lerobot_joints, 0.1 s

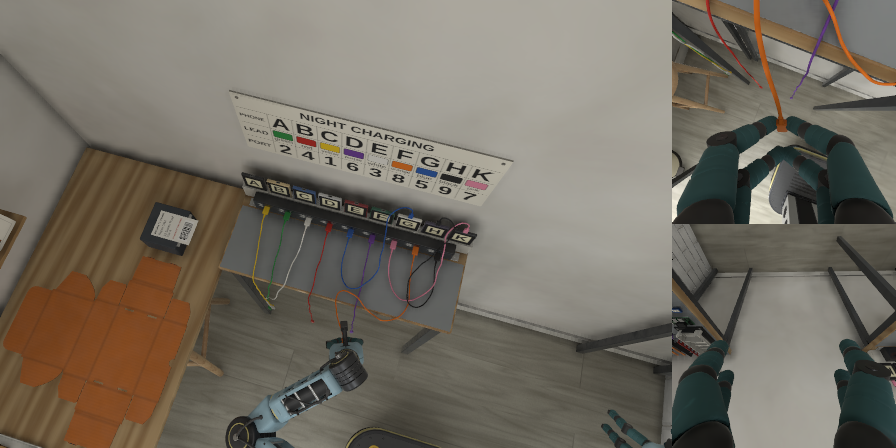R joints 27 76 22 132 -92 109 128, 391 -349 1056, 57 0 -82, 0 100 0, 112, tips 19 -66 131, 19 66 131, -19 66 131, -19 -66 131. L joints 15 60 -5 136 58 -110 151, 403 313 859, 31 11 -95, 35 -94 0, 5, tips 19 8 130, 19 -13 131, -19 -5 130, -19 5 130. Torso joints 567. Base. Camera 267 294 2227, 32 10 -94, 28 -96 0
{"right_j1.pos": 26.8, "right_j2.pos": 76.0, "right_j3.pos": 21.6, "right_j4.pos": 132.1, "right_j5.pos": -91.8, "right_j6.pos": 109.0, "right_j7.pos": 128.2, "right_grip.pos": 100, "right_thumb_x.pos": 18.6, "right_thumb_y.pos": -65.9, "right_thumb_z.pos": 131.1, "right_index_x.pos": 18.6, "right_index_y.pos": 65.8, "right_index_z.pos": 131.2, "right_middle_x.pos": -18.6, "right_middle_y.pos": 65.8, "right_middle_z.pos": 131.2, "right_ring_x.pos": -18.6, "right_ring_y.pos": -65.8, "right_ring_z.pos": 131.2, "left_j1.pos": 14.6, "left_j2.pos": 59.7, "left_j3.pos": -4.6, "left_j4.pos": 136.4, "left_j5.pos": 57.8, "left_j6.pos": -110.1, "left_j7.pos": 150.7, "left_grip.pos": 5, "left_thumb_x.pos": 18.6, "left_thumb_y.pos": 8.2, "left_thumb_z.pos": 129.6, "left_index_x.pos": 18.6, "left_index_y.pos": -13.2, "left_index_z.pos": 130.6, "left_middle_x.pos": -18.6, "left_middle_y.pos": -4.8, "left_middle_z.pos": 129.6, "left_ring_x.pos": -18.6, "left_ring_y.pos": 4.8, "left_ring_z.pos": 129.5, "t1.pos": 567.4, "forward.pos": 0.0, "left.pos": 0.0, "turn_left.pos": 0.0}

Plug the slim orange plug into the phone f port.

{"right_j1.pos": 26.6, "right_j2.pos": 75.8, "right_j3.pos": 21.7, "right_j4.pos": 132.1, "right_j5.pos": -91.9, "right_j6.pos": 109.1, "right_j7.pos": 128.2, "right_grip.pos": 100, "right_thumb_x.pos": 18.6, "right_thumb_y.pos": -65.8, "right_thumb_z.pos": 131.2, "right_index_x.pos": 18.6, "right_index_y.pos": 65.7, "right_index_z.pos": 131.2, "right_middle_x.pos": -18.6, "right_middle_y.pos": 65.7, "right_middle_z.pos": 131.2, "right_ring_x.pos": -18.6, "right_ring_y.pos": -65.7, "right_ring_z.pos": 131.2, "left_j1.pos": 27.0, "left_j2.pos": 65.7, "left_j3.pos": -8.4, "left_j4.pos": 135.3, "left_j5.pos": 61.0, "left_j6.pos": -105.1, "left_j7.pos": 146.7, "left_grip.pos": 0, "left_thumb_x.pos": 18.6, "left_thumb_y.pos": -12.9, "left_thumb_z.pos": 117.6, "left_index_x.pos": 18.6, "left_index_y.pos": 22.8, "left_index_z.pos": 106.6, "left_middle_x.pos": -18.6, "left_middle_y.pos": 26.2, "left_middle_z.pos": 106.3, "left_ring_x.pos": -18.6, "left_ring_y.pos": -26.1, "left_ring_z.pos": 106.3, "t1.pos": 568.1, "forward.pos": 0.2, "left.pos": 0.2, "turn_left.pos": 0.0}
